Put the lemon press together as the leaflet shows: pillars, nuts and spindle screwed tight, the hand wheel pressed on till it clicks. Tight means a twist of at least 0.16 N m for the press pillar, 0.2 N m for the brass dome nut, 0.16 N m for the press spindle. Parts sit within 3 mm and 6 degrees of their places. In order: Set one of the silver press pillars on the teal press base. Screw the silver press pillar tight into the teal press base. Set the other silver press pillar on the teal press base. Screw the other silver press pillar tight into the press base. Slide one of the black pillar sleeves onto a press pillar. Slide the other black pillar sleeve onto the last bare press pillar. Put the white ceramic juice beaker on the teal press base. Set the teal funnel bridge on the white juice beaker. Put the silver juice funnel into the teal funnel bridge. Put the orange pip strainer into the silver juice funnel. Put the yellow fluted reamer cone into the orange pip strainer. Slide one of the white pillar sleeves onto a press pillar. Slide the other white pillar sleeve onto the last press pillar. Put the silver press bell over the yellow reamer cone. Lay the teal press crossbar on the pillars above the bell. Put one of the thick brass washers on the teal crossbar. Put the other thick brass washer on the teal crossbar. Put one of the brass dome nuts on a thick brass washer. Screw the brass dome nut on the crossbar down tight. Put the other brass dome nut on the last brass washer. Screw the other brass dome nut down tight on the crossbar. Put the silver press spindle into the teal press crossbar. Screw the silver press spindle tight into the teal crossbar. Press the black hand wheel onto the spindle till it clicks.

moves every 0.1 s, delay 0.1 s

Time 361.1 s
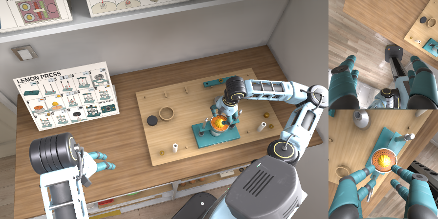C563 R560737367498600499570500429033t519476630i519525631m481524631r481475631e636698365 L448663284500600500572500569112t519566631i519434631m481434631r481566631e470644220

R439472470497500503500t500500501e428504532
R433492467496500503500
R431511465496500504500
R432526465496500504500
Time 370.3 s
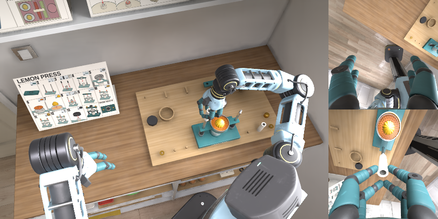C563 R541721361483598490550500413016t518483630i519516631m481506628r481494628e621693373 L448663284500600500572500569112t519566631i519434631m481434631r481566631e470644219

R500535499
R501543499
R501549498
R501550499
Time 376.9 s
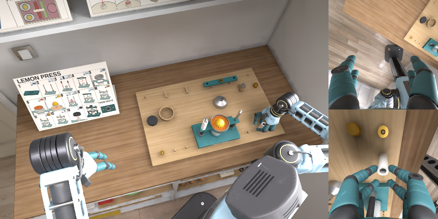C563 R616774372483598495526500403020t518481631i519518631m481516631r481483631e665703311 L448663284500600500572500569112t519566631i519434631m481434631r481566631e470644220

Rt500504499i500494498m500496499r500504499
Rt500504499i500493498r500502500
hold
Rt500505499m500499500
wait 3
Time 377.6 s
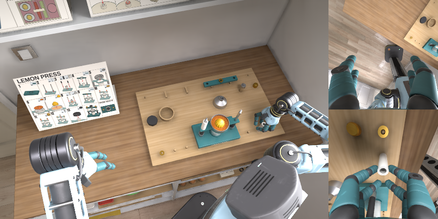C563 R616774372483598495526500403018t518483630i519517631m481511629r481488629e665703311 L448663284500600500572500569112t519566631i519434631m481434631r481566631e470644220

R500488499
R500477499
R496463499
R491454499i500492498m500499500r500501500e500497501
R480444500t500506498i500490497m500498499r500503499e500500510
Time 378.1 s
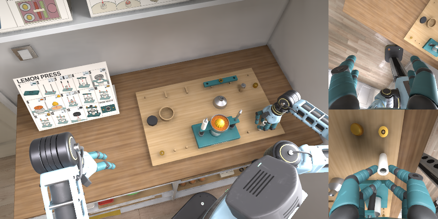C563 R615769372483598495526500403018t518483630i519517631m481511629r481488629e665702310 L448663284500600500572500569112t519566631i519434631m481434631r481566631e470644220

R469437500500500500500t500507498i500488496m500496498r500505498e498501523
R461433500t500508497i500487495m500495498r500505498e497499534
R455432500t500509497i500485495m500494498r500506498e494497546
R452432500t500510497i500484494m500495498r500505498e490495555
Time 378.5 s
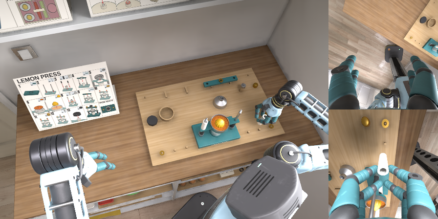C563 R608751372483599496525500403017t518483630i519516631m481508627r481492628e665702315 L448663284500600500572500569112t519566631i519434631m481434631r481566631e470644220

R450433500t500511497i500483494m500495498r500506498e485492562
R449434500r500505498e479490567
R449437499i500483493e471490570
R453445499e468489561
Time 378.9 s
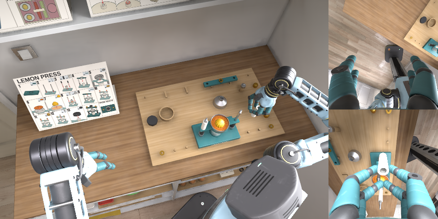C563 R593730373484599496525500403016t518484631i519516631m481506627r481494627e661700332 L448663284500600500572500569112t519566631i519434631m481434631r481566631e470644220

R460457498t500509497i500484494m500497499r500503499
R472478498t500508497i500486494m500498499r500502499
R483496498i500486495r500501499
R492504498i500487495m500499499
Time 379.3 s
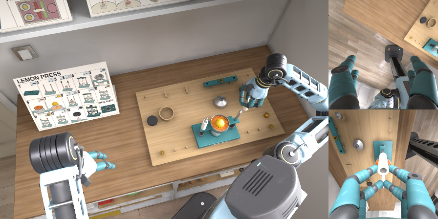C563 R580716373484599496525500403016t518484631i519516631m481507627r481494627e652697349 L448663284500600500572500569112t519566631i519434631m481434631r481566631e470644220

Rt500508497
Rm500498499
R500500499t500509497i500484494m500496499r500504499
Rt500510496i500483493m500495498r500505498
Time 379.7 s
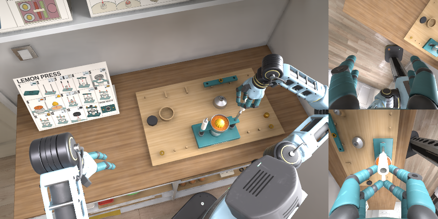C563 R578717372483598495525500403016t518484631i519516631m481507627r481493627e651697350 L448663284500600500572500569112t519566631i519434631m481434631r481566631e470644220

hold
Rr500504498
Rt500509497i500484494
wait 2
R499504498499500500500
R499508498498500500500
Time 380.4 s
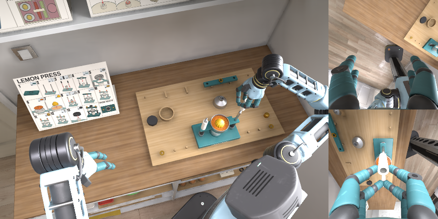C563 R578717372483598495525500403016t518484631i519516631m481506627r481494627e651697350 L448663284500600500572500569112t519566631i519434631m481434631r481566631e470644220

R499512498
R499514498
R500519499
R500524498
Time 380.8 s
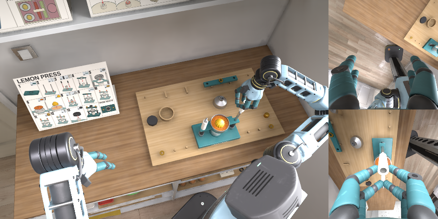C563 R578720372483598494525498403016t518484631i519516631m481506627r481494627e652697349 L448663284500600500572500569112t519566631i519434631m481434631r481566631e470644220

R500534498
R500543498
R501549498
R501550498e506502490
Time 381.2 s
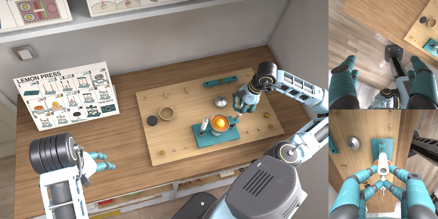C563 R578730372483598493525498403016t518484631i519516631m481506627r481494627e654697346 L448663284500600500572500569112t519566631i519434631m481434631r481566631e470644220

R501542498
R501531498
R501518498m500497499r500503499
hold
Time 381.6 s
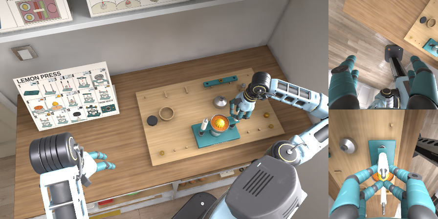C563 R578744372483598493525498403016t518484631i519516631m481506627r481494627e656697343 L448663284500600500572500569112t519566631i519434631m481434631r481566631e470644220

hold
hold
R500500499
Rt500509497i500485494
Rt500507498i500488496m500498499r500502499
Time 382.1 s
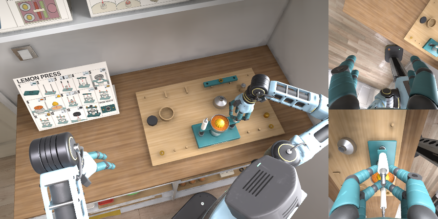C563 R578746372483598494525498403016t518484631i519516631m481507627r481493628e656697343 L448663284500600500572500569112t519566631i519434631m481434631r481566631e470644220

R500499499500499500500t500502500i500496499m500499500r500501500
Rt500499500i500501500m500501500r500499500
Rt500497500i500503500m500503500r500497500
R500498499t500495499i500505499m500505500r500495500
R500489499t500491500i500508500m500513502r500487502
R500477499500501500500t500494500i500506500m500514503r500486503
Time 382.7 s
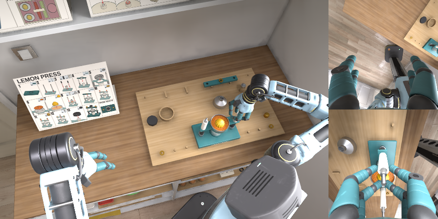C563 R578746372483598493526498404023t518481631i519519631m481509628r481491628e656697343 L448663284500600500572500569112t519566631i519434631m481434631r481566631e470644220

R500466499
R500460499t500498500i500503500m500509502r500491502
R499456503500500499500m500506501r500494501
R498457509
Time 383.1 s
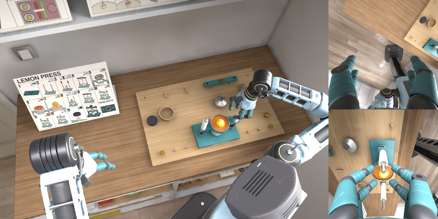C563 R578738372483598494525498403035t518474631i519525631m481522631r481477631e655697344 L448663284500600500572500569112t519566631i519434631m481434631r481566631e470644220

R496470521501500497500
R493489532501500497500
R490514543502500495500m500501500r500499500
R488534550502500495500
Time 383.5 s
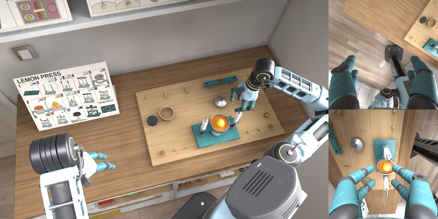C563 R577727377485599494525498403037t518473631i519527631m481526631r481474631e651696350 L448663284500600500572500569112t519566631i519434631m481434631r481566631e470644220

R488549553503500494500
R489558553504500493500
R490564550504500493500
R490567546504500493500
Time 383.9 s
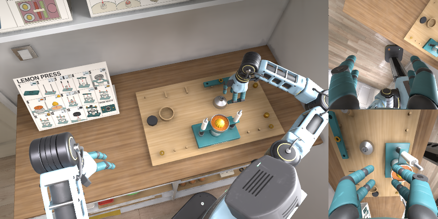C563 R573739393491599495525497403038t518473631i519527631m481527631r481473631e644697359 L448663284500600500572500569112t519566631i519434631m481434631r481566631e470644220

R491568541504500494500
R493566535504500495500e474512519
R496558524e479509514
R498546513503500498500
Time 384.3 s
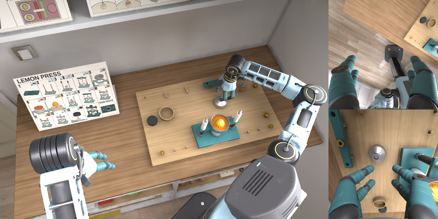C563 R569760407498600497525498403038t518473631i519527631m481527631r481473631e634701366 L448663284500600500572500569112t519566631i519434631m481434631r481566631e470644220

R500529505
hold
hold
hold
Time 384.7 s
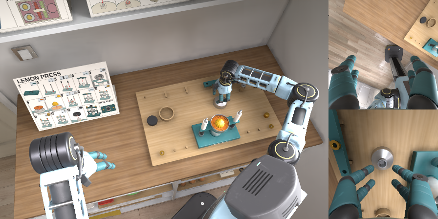C563 R569772411500600499525499403038t518473631i519527631m481527631r481473631e631702368 L448663284500600500572500569112t519566631i519434631m481434631r481566631e470644220

hold
hold
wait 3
R500507500
R500514500501500499500
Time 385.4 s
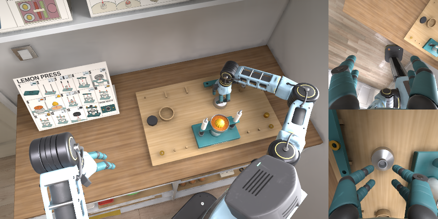C563 R569772411500600499525500403038t518473631i519527631m481527631r481473631e631702368 L448663284500600500572500569112t519566631i519434631m481434631r481566631e470644220

R500518500
R500517500
R500512499
hold
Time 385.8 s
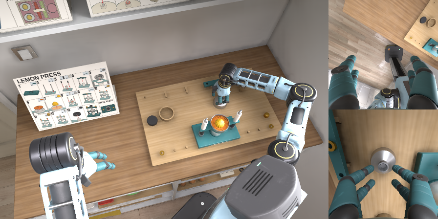C563 R569777411500600500525500403038t518473631i519527631m481527631r481473631e630703369 L448663284500600500572500569112t519566631i519434631m481434631r481566631e470644220

hold
Rt500505500i500494500m500494500r500506500
Rt500502500i500497500m500498500r500502500
Rt500506498i500489497m500490497r500511497
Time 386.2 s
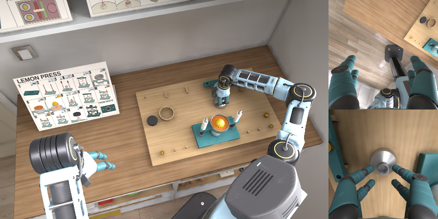C563 R569779411500600500525500403036t518474631i519526631m481526631r481474631e630704369 L448663284500600500572500569112t519566631i519434631m481434631r481566631e470644220

Rt500504500i500495500m500495500r500505500
Ri500495500
Rt500502501i500502501m500498501r500502501
Rt500504501m500497501r500503501
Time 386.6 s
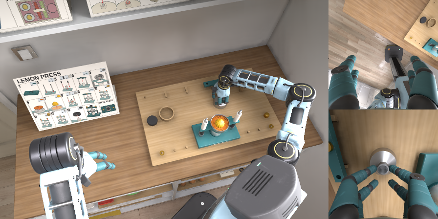C563 R569779411500600500525500403023t518479630i519519631m481519630r481481631e630704369 L448663284500600500572500569112t519566631i519434631m481434631r481566631e470644220

Rt500501500i500498500m500499500r500501500
Rt500506498i500488497m500490497r500510497
Rt500511495i500479492m500482492r500518492
Rt500515494i500476489m500479490r500522490
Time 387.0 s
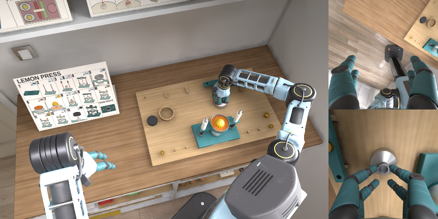C563 R569779411500600500525500403021t518482631i519519631m481516631r481484631e630704369 L448663284500600500572500569112t519566631i519434631m481434631r481566631e470644220

Rt500514494r500515492
Rt500513495i500479491m500491496r500509496
Rt500508498i500486496m500498500r500502500
Rt500507499i500489497m500500501r500499501
hold
Rt500507498
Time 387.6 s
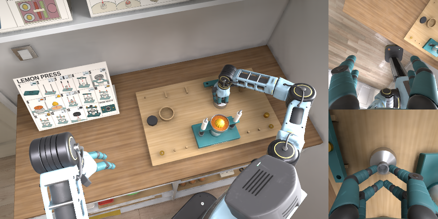C563 R569779411500600500525500403019t518482631i519517631m481507628r481493628e630704369 L448663284500600500572500569112t519566631i519434631m481434631r481566631e470644220

Rt500505498i500490497m500501500r500499500
Rt500504499i500492498m500503501r500497501
R500497499t500503499i500494498m500504501r500496501
R500486498
R499471496t500504499
R498451489t500505498i500492497m500500501r500501500
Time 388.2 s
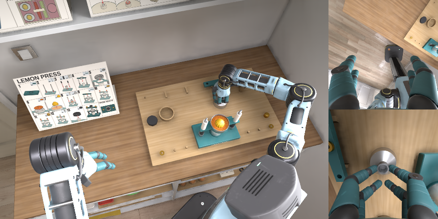C563 R569777411500600500525500403020t518481631i519518631m481511629r481489629e630704369 L448663284500600500572500569112t519566631i519434631m481434631r481566631e470644220

R495437479t500506498i500491497m500498500r500502500
R493429466t500508498i500488496m500495499r500505499
R490429455499499500500t500509497i500486495m500494497r500506498
R488433445i500485494m500494497r500506497
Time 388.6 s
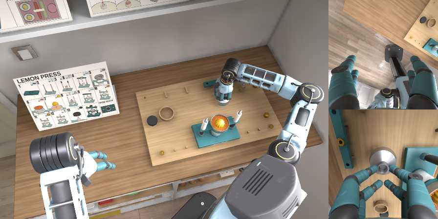C563 R567759405500600501525501403019t518482631i519518631m481508629r481492628e633700367 L448663284500600500572500569112t519566631i519434631m481434631r481566631e470644220

R486439438t500508497i500486495m500497498r500503498
R484446432499500500500t500507498i500487495m500498499r500502499
R484454428
R485468431t500506498i500488496m500499500r500501500
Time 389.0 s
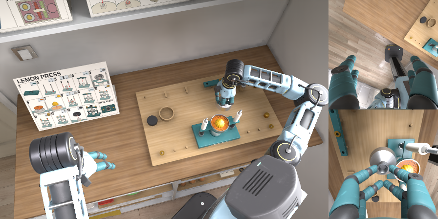C563 R563740387499600501525501403019t518482631i519518631m481507628r481493628e636698365 L448663284500600500572500569112t519566631i519434631m481434631r481566631e470644220

R487482438
R491500456i500489496m500501500r500501500
R495512473t500506498r500500499
R498514487r500499500
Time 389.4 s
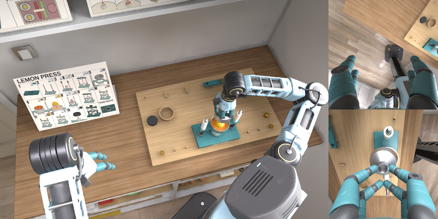C563 R559735369499600501525501403019t518482631i519517631m481508628r481493628e634696366 L448663283500600500572500569112t519566631i519434631m481434631r481566631e470644220

hold
R500504497t500508497i500488495m500498499r500502499
Rt500509497i500486495m500496499r500504499
Ri500485495
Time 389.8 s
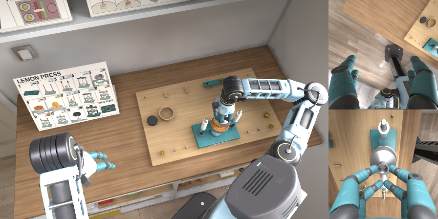C563 R559738368500600500525500403019t518482631i519517631m481508628r481493628e634697366 L448663284500600500572500569112t519566631i519434631m481434631r481566631e470644220

Rt500509497i500485494m500496498r500504498
Rt500508497
Rt500507498i500487495m500498499r500502499
Rr500501500
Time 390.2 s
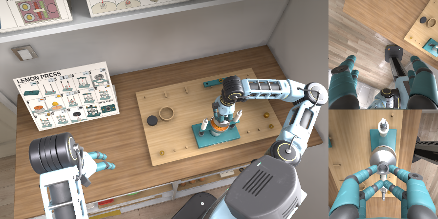C563 R559739367499600500525500403019t518482631i519517631m481507627r481494627e634697366 L448663284500600500572500569112t519566631i519434631m481434631r481566631e470644220

Rt500508497r500502499
hold
hold
R499502498
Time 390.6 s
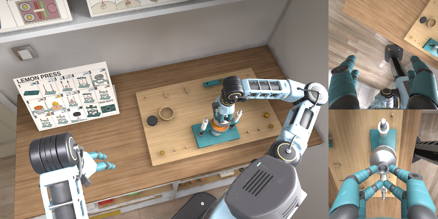C563 R559739367499600500525500403019t518482631i519517631m481507628r481494628e634697366 L448663284500600500572500569112t519566631i519434631m481434631r481566631e470644220

R498506497t500509497i500485494m500496498r500504498
R498510497t500510497i500484494m500495498
R499512497r500505498
R500512498
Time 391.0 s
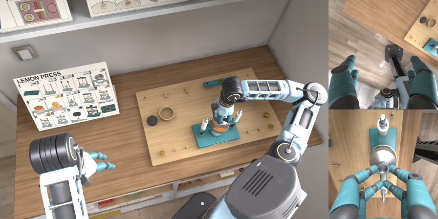C563 R558741367500600500525500403018t518482631i519517631m481507627r481494627e634697366 L448663284500600500572500569112t519566631i519434631m481434631r481566631e470644220

R501513498t500509497r500504498
R501512499i500485495m500497499r500503499
R501512499t500508498i500486495r500502499
R500512499t500507498m500498499
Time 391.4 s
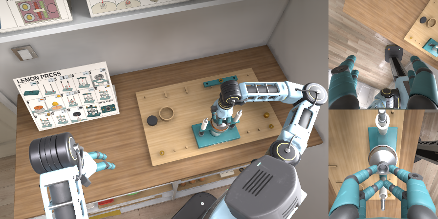C563 R558745367500600500525500403019t518482631i519517631m481507628r481494627e635698366 L448663284500600500572500569112t519566631i519434631m481434631r481566631e470644220

R500512499i500487495
R500509499t500507498i500488496m500499500r500501500
Rt500506498i500489496m500501500r500500501
Rr500499500
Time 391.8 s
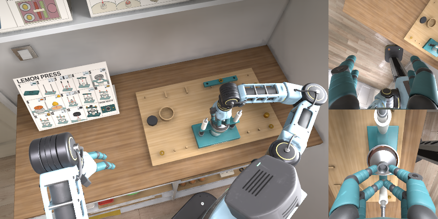C563 R558749367500600500525500403019t518482631i519517631m481507628r481493628e635699366 L448663284500600500572500569112t519566631i519434631m481434631r481566631e470644220

Rt500505498i500490496
R501499498i500491497r500499500
Rt500507498i500489496m500499500r500501500
Rt500506498i500491496m500498499r500502499
R500499499500499500500t500502500i500497499m500499500r500501500
Rt500499500i500501500m500502500r500499500
Rt500496500i500503500m500504500r500496500
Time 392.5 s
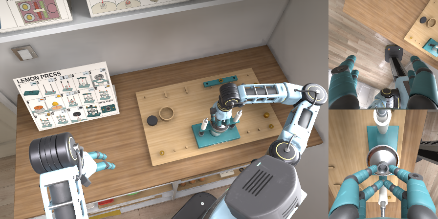C563 R558749367499600500526500403020t518481631i519518631m481508628r481493628e635699366 L448663284500600500572500569112t519566631i519434631m481434631r481566631e470644220

R500498499t500499500i500501500m500501500r500499500
R501488499t500498500i500502500m500502500r500497500
R502477502500501500500t500492500i500508500m500513502r500487502
R504472512i500510500m500517503r500483503
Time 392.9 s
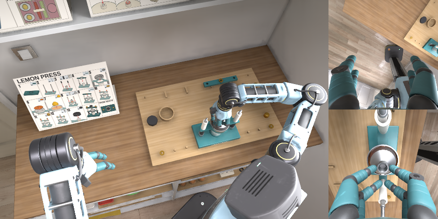C563 R558747367500600500526500404025t518479631i519520631m481510628r481490628e635699366 L448663284500600500572500569112t519566631i519434631m481434631r481566631e470644220

R507474526m500516502r500484502
R512486546m500510501r500489501
R516499563t500499500m500506501
R520512574
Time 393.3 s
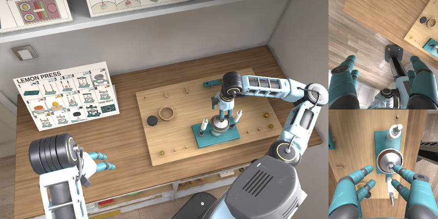C563 R560740376499600499525499403042t518471631i519529631m481527630r481473631e635698366 L448663283500600500572500569112t519566631i519434631m481434631r481566631e470644220

R521522578
R522528579
R521532579e486503509 Le500500502
R521535578
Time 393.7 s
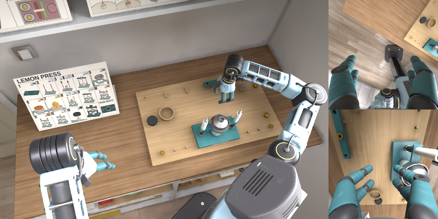C563 R566747400499600498525498403042t518471631i519529631m481529631r481471631e635699366 L448663284500600500572500569112t519566631i519434631m481434631r481566631e470644220

R521538577
R521541576
R521543574
R519546569
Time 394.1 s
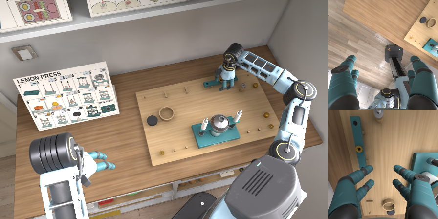C563 R571758424499600497525498403042t518471631i519529631m481529631r481471631e627700370 L448663284500600500572500569112t519566631i519434631m481434631r481566631e470644220

R517547561
R512545544
R508539526
R504527512
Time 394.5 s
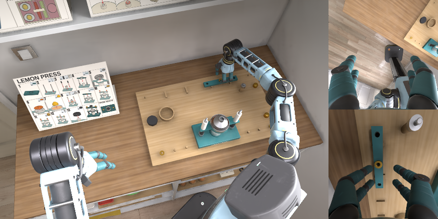C563 R576772442499600497525498403042t518471631i519529631m481529631r481471631e612705375 L448663284500600500572500569112t519566631i519434631m481434631r481566631e470644220

hold
hold
hold
hold
